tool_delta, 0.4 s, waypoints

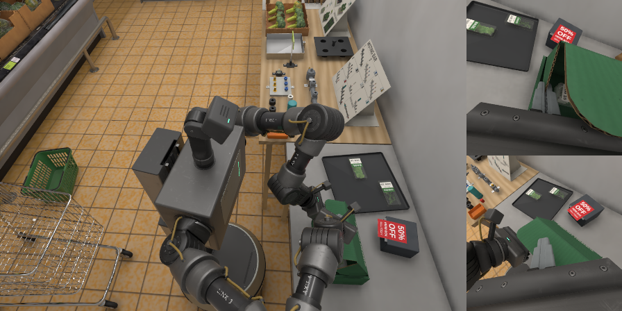R 298 838 379, 44 71 55, 78 0 -62, 0. L 310 966 466, 70 71 -2, 1 -4 -100, 2. Base. Camera 1961, -4 79 61, 100 5 0

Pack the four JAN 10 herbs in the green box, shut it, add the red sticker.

R481499519501501500500 L500501500499501499498 B500500500
